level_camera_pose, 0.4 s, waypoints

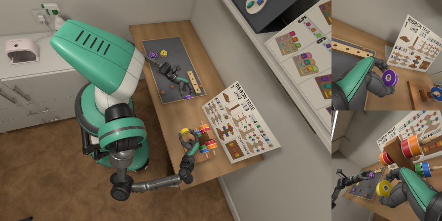R 212 805 251, -38 29 88, 93 10 36, 47, tips 15 16 124, 23 77 125, 7 78 125, -10 43 56, -22 41 51. L 250 857 523, 33 48 -81, -84 -24 -49, 47, tips 16 -14 125, 24 -76 126, 6 -76 125, -10 -43 56, -22 -42 50. Base. Camera 1783, 12 90 43, 99 -13 0
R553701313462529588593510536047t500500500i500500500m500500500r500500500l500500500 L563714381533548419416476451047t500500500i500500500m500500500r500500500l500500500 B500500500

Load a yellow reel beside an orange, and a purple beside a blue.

R570699276467502594593518533032t501513498i500494499m500493499l501499501 L567714350533513406409477465032t501486498i500508499m500507499
